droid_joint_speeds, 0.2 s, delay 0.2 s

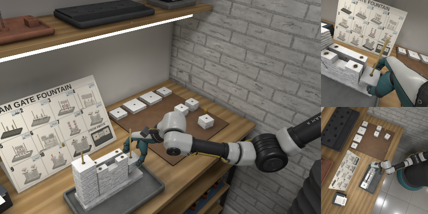R joints 33 7 69 -12 -63 59, 644 -327 894, 29 22 -93, 61 -79 0, 49, tips 15 15 124, 23 79 125, 6 79 125, -10 42 56, -22 42 51. Torso joints 390. Base. Camera 631 341 1575, -9 -82 -56, -100 7 6

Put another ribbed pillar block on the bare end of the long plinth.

[-0.02, 0.00, -0.06, -0.02, 0.08, 0.03, 0.65, 0.000, 0.000, 0.000, 0.000, 0.000, 0.000, 0.000, 0.000, 0.000, 0.000, 0.000, 0.000, 0.000, 0.000, 0.000, 0.000, 0.000, 0.000, 0.00]
